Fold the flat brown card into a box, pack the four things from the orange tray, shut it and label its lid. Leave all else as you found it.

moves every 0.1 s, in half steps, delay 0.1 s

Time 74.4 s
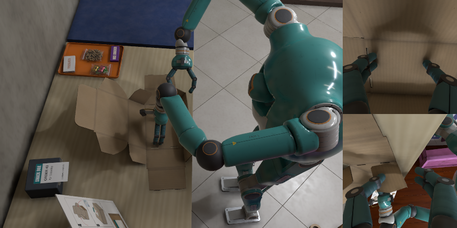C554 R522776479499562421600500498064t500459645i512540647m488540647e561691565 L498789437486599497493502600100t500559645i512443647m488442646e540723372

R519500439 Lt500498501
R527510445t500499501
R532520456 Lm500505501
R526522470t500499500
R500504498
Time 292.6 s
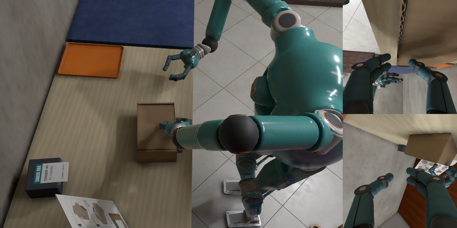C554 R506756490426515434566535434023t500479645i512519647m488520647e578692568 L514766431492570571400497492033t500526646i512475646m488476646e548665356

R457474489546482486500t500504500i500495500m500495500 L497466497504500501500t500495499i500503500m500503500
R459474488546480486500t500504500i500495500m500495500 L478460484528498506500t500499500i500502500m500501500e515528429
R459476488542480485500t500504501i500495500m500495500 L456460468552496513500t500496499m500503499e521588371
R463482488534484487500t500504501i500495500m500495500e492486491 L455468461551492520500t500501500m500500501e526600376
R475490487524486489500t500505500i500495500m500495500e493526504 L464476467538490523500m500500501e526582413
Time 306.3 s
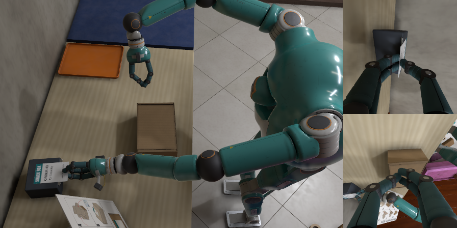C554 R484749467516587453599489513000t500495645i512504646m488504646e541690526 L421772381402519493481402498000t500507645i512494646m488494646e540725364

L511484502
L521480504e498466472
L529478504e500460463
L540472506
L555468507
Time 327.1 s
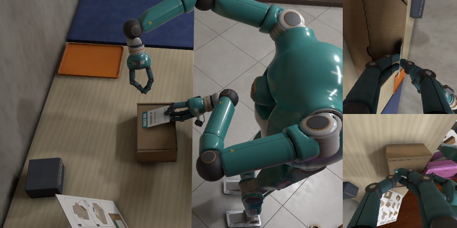C554 R485752453516586453598489513000t500495645i512504646m488504646e538692516 L509762437413550499450413496000t500507645i512494646m488494646e541727365

R507544400
R506554423
R505540456
R501514485500500502500
hold
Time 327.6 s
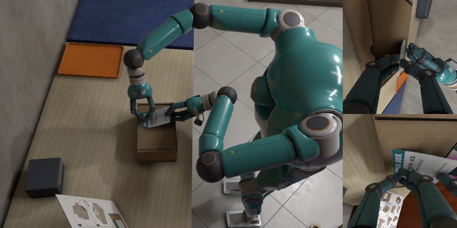C554 R486763433516587453598488513000t500495645i512504646m488504646e536698504 L509762437414551499449414496000t500507645i512494646m488494646e541727365

hold
hold
hold
hold
hold
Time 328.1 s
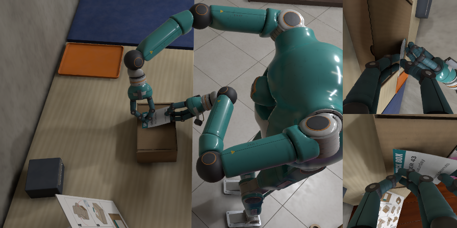C554 R486763433516587453599489513000t500495645i512504646m488504646e536698504 L510762437414551499449414496000t500507645i512494646m488494646e541727365

hold
L500502498
hold
L502500500
Lt500490495i500508496
R500502500 Lt500496498i500504499m500504499
R500506500 Lt500501500i500499500m500499500
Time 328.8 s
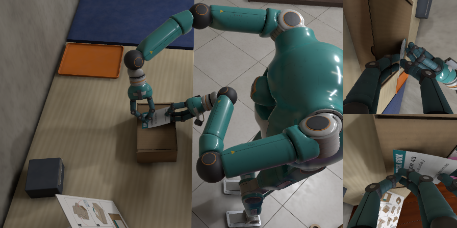C554 R486763433516587453599489513000t500495645i512504646m488504646e536698504 L510762437414551499449414496000t500507645i512495646m488494646e541727365

R500508500 Lt500502500i500498500m500498500
R500508500 Lt500503500i500497500m500497500
R500508500 Lt500504500i500496500m500496500
R500510500 Lt500505500i500493500m500492500
R500510500 Lt500505500i500494500m500492500
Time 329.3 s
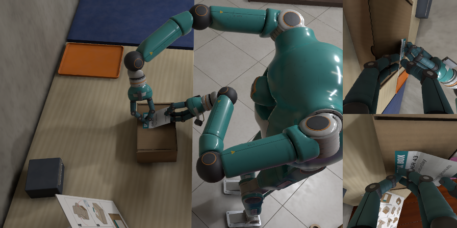C554 R486764433516587453599489513000t500495645i512504646m488504646e536699504 L510762437414551499449414496004t500511645i512490646m488490647e541727365

R500512500 Lm500493500
R500500500 L500500500i500498500
hold
Lm500501500
Lm500502500
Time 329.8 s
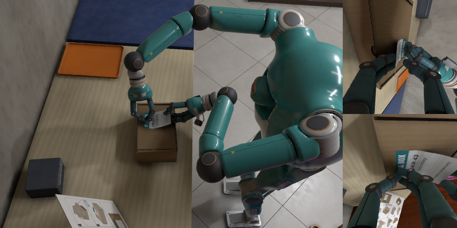C554 R486765433516587453598489513000t500495645i512504646m488504646e536699504 L510762437414551499449414496015t500516645i512485647m488482647e541727365

Lm500503500
hold
hold
hold
hold
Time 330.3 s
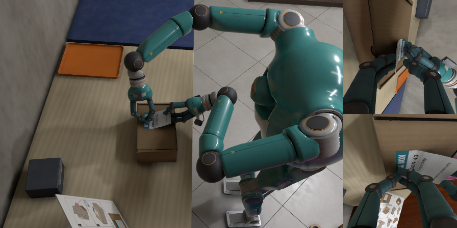C554 R486765433516587453599489513000t500495645i512504646m488504646e536699504 L510762437414551499449414496014t500516645i512485647m488485647e541727365

hold
hold
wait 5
Lm500501499
hold
hold
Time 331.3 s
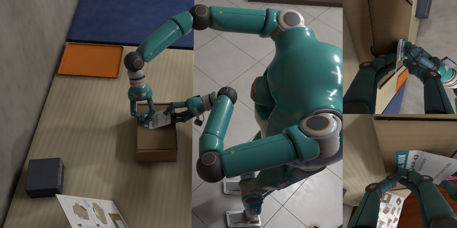C554 R486765433516587453599489513000t500495645i512504646m488504646e536699504 L510762437414551499449414496014t500516645i512485647m488485647e541727365

hold
Lm500499500
Lm500499501
hold
hold
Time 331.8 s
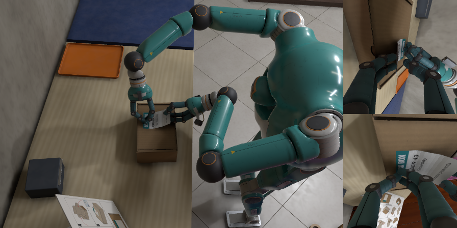C554 R486765433516587453599489513000t500495645i512504646m488504646e536699504 L510762437414551499449414496014t500516645i512485647m488485646e541727365

hold
hold
hold
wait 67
R500506500
R500512500
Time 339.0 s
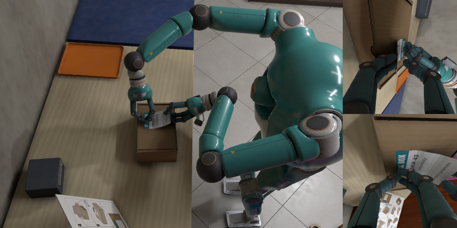C554 R486765433516587453599489513000t500495645i512504646m488504646e536699504 L510762437414551499449414496014t500516645i512485647m488485647e541727365

hold
hold
Rm500498499 Le513536495
Le527572492
L496498499500500502500e536586494
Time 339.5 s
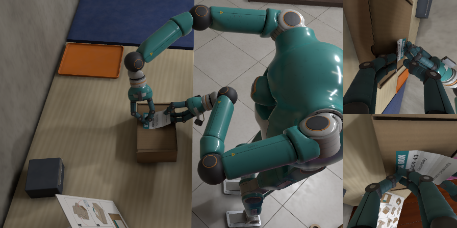C554 R487765433516587453599489513000t500495645i512503645m488504646e536699504 L510762437414552499448414496014t500516645i512485647m488485647e544734364

Le541584501
L495498497e546580506
L497498497e550578512
L497500497500498502500e553576517
Le556572525
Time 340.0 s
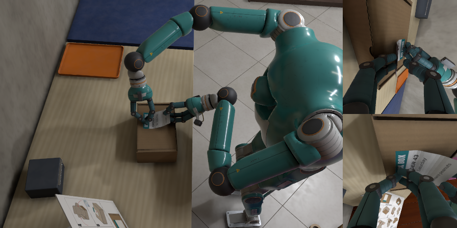C554 R487765433516587453599489513000t500495645i512503645m488504646e536699504 L510762437414552499448415496014t500516645i512485647m488485647e556756366

L498498498e561568528
L498500498498500502500e564566533
L498500498e568562539
L499500496e569556544
Le572550550
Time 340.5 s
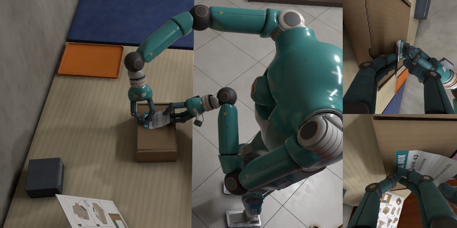C554 R487765433516587453599489513000t500495645i512503645m488504646e536699504 L510762437414552499448414496014t500516645i512485647m488485647e574773375

L498502498500498502500e575542555
L498502498e577534561
L500500498498498502500e572526560
L505502497e549516538
L510502500e523508513
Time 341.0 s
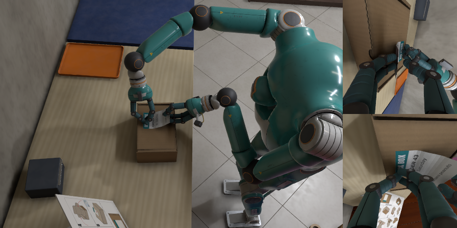C554 R487765433516587453599489513000t500495645i512503645m488504646e536699504 L510762437414551499449414496014t500516645i512485647m488485647e592781390

L515500501500500500500
L521500502
L525500503
L529500504
L531502503
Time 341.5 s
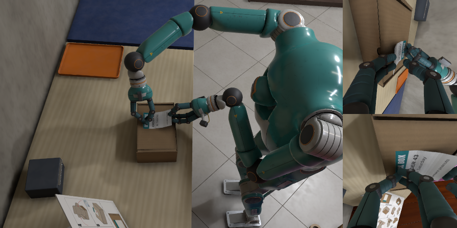C554 R487765433516587453599489513000t500495645i512503645m488504646e536699504 L517762437414551499449414496014t500516645i512485647m488485647e595783390

L532500495500500502500
L520494461498496511500
R500508500 L510488422496492521500
R502494502 L504484405498492527500
R511480502 L503484409497492525500
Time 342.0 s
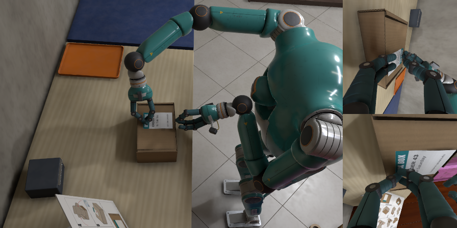C554 R487765433516587453598489513000t500495645i512504646m488504646e536699504 L521760423408539494461408495014t500516645i512485647m488485647e602785376

R531482502 L502488444498494517500
R548496504
R536518507
R513528503
R502524500500500498500
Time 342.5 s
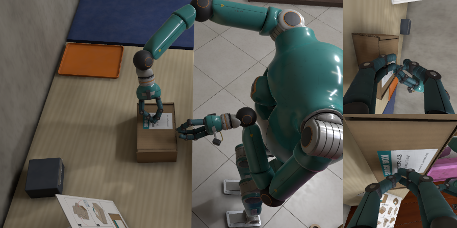C554 R494765434516587453599489513000t500495645i512503646m488504646e537696512 L521758416406532492468405495014t500516645i512485647m488485647e605785369

R500508498
R508494498
R516480501
R535480503
R550494506
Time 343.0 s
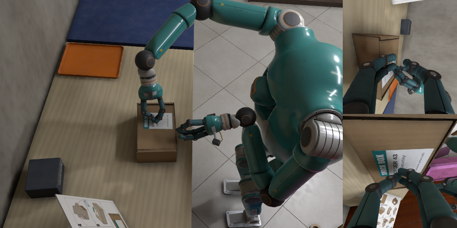C554 R498762434516587453599489513000t500495645i512504646m488504646e538693515 L521758416406532492468405495014t500516645i512485647m488485647e605785369

R538518504
R515528501
R502524500
hold
hold
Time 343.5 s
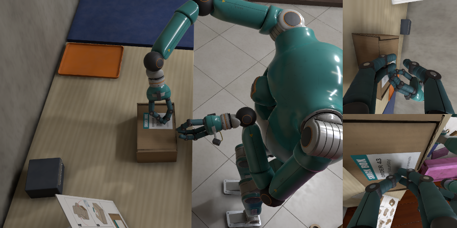C554 R504765435516587453599489513000t500495645i512503646m488504646e538693518 L522758416406532492468405495014t500516645i512485647m488485647e605785369

hold
hold
hold
hold
hold
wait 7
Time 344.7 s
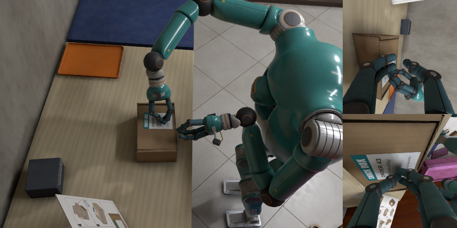C554 R504765434516587453598489513000t500495645i512503645m488504646e538693518 L522758416406532492468405495014t500516645i512485647m488485647e605785369

hold
hold
hold
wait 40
R494470530i500499500 L493492450500500510500t500506501i500495500m500495500
R493434563t500493501i500508502m500507501 L485486403498500521500t500514501i500487500m500486500
